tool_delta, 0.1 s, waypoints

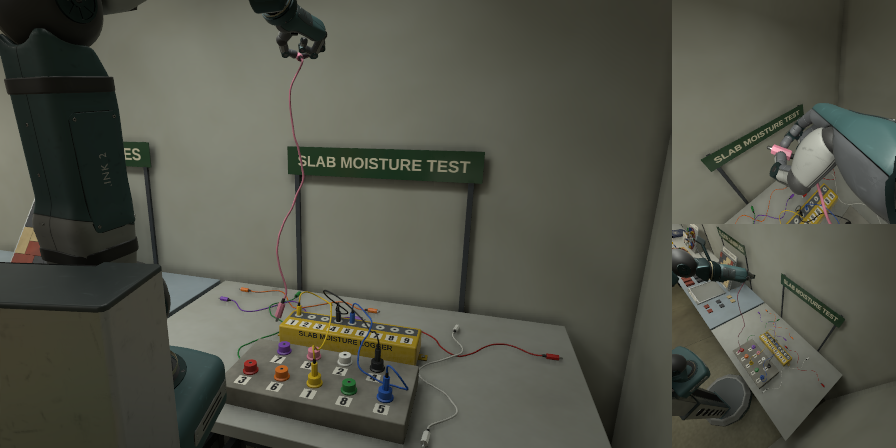R -76 -106 971, -23 61 76, 96 0 29, 3, tips 17 34 108, 18 56 110, 6 46 62. Base. Camera 597, 0 25 97, 100 0 0

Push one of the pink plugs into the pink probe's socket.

R502494502499500500497t500514492i503485490m500499500 B500500500
